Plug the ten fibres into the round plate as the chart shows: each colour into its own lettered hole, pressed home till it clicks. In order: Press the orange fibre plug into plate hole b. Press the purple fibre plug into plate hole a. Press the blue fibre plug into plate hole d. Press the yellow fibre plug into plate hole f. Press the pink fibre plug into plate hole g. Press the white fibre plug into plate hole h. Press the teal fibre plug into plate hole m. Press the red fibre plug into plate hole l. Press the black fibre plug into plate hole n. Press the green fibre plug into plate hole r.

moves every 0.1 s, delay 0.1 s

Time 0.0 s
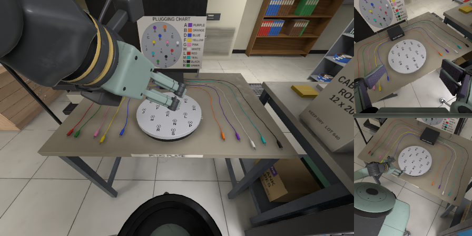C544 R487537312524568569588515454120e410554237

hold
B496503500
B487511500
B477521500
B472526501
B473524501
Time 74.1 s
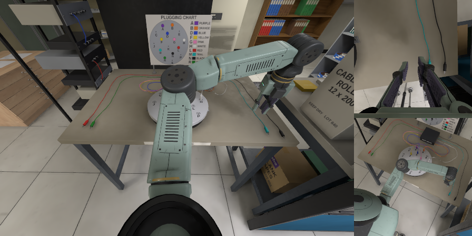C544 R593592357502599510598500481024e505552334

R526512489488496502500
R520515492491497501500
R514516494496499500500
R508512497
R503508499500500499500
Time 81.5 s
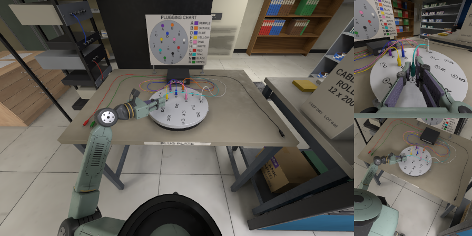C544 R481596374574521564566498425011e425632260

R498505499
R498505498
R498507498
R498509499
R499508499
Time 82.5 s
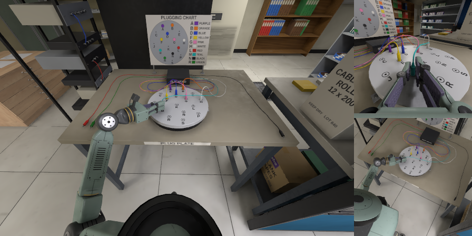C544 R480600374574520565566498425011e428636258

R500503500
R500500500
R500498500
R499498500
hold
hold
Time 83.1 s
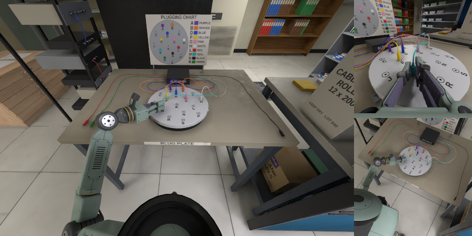C544 R480600374574522564566498425011e427634258

R499498499501500500513
hold
hold
hold
hold
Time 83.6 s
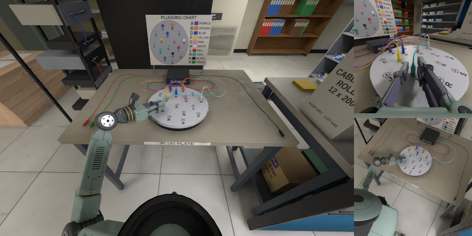C544 R480599374574521564566498425024e427634258

hold
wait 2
R495493496
R490484491499499501500
R488476489496496504500
R488470491492494508500
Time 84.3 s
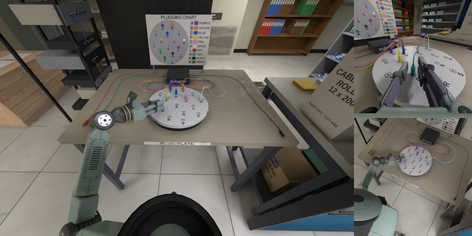C544 R478596372573522565566498425024e425632257

R483471493490492510500
R477477494489491511500
R470486495488491510500
R466493496487492510500
R464498497487492510500
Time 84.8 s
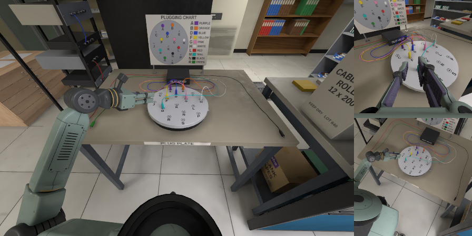C544 R466583368557547568577498437024e411607255

R462500497487491510500
R463502497487491509500
R463504497486491508500
R464505498486491508500
R463506498486491508500
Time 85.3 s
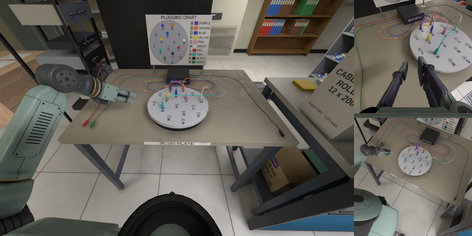C544 R446583366536571560587498450024e407586254

R464506497486491507500
R464506497485491507500
R463506498484491507500
R463506498485491506500
R464506497485491505500
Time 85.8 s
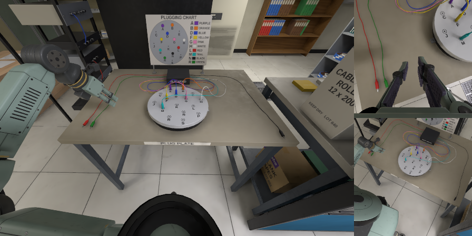C544 R425586365516589542594499466024e407570258

R464507497484491505500
R464508498484491505500
R464509498484491504500
R465510497484491503500
R467511497484492503500e512485530
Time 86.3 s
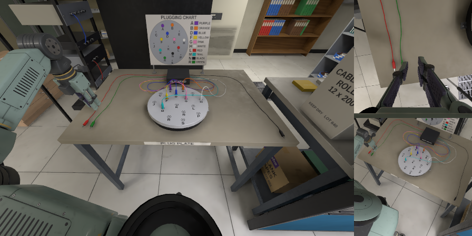C544 R405590364504599515599499483024e411559269

R469513497485492503500e513487530
R472515498488493502500
R478518499492496501500
R485519500495498501500
R493514500
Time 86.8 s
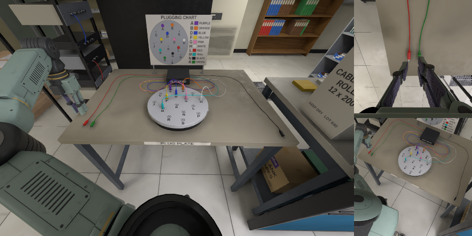C544 R389597362501600491600499496024e417556284

R497509500
R499505500
hold
R500501500
hold
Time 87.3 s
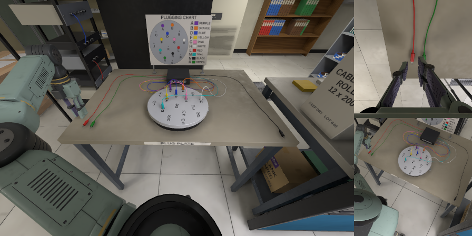C544 R387602362500599489600500497024e417558285

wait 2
R500508503500502500500
R500516506500504500500
R500520508500505500500
R500518508500504500500
R500516505501502500500
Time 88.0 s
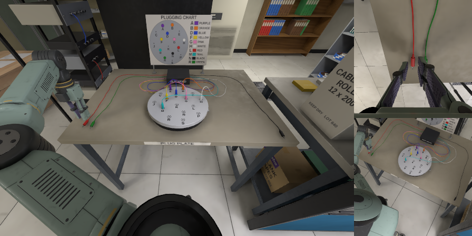C544 R387608364499599489600500492024e417561287

R500515502501501500500
R500512500
R500509500
R500506500
R500503500
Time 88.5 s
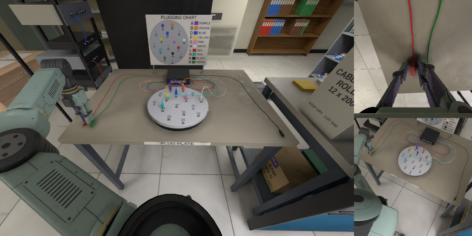C544 R387615366499599490599500490024e416564287

hold
R500503500499500500476
hold
hold
hold
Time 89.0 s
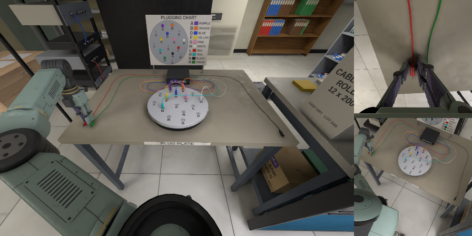C544 R387615366500599490599499490019e416564287

hold
hold
hold
hold
R502492500
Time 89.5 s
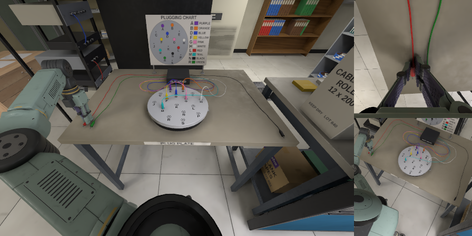C544 R387615366499599490599500490011e416564287

R507481501501501500500
R520472502505503500500
R532469503510504499500
R541471505513506498500
R548475506515508496500
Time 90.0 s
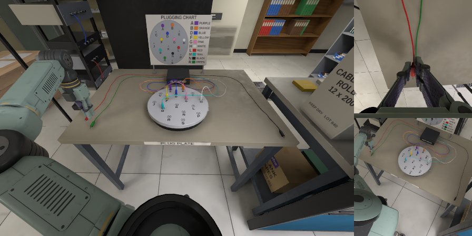C544 R396605367499600498599501486011e415559281

R552480506516509495500
R553482506517509495500
R553484506516508495500
R554485506516508494500
R556485507516509493500
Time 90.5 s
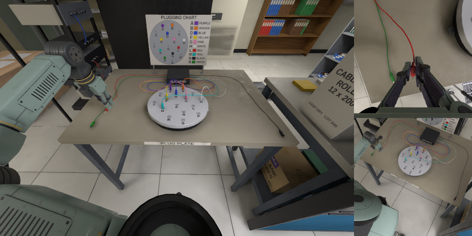C544 R423594370507596526596501471011e410560267

R555485507516509492500
R555485507516509492500
R554485506516509492500e497524499
R555485506516509492500
R553485506515509492500
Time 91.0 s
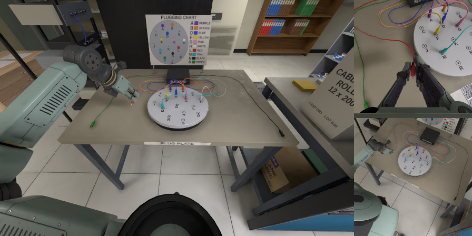C544 R454586373525583551590500456011e408569263

R554485506515509491500
R554485506514509490500
R554485506514509490500
R554486505514509490500
R553489505513508489500
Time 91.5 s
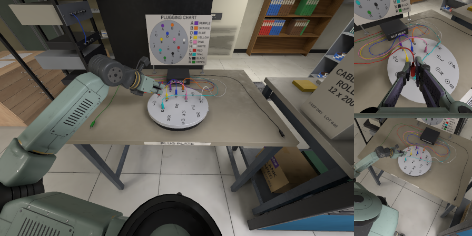C544 R484577375546561564581500442011e409580269

R555494506513509488500
R552505506513509489500
R550516504513508488500
R538527503511507489500
R524533502509506492500
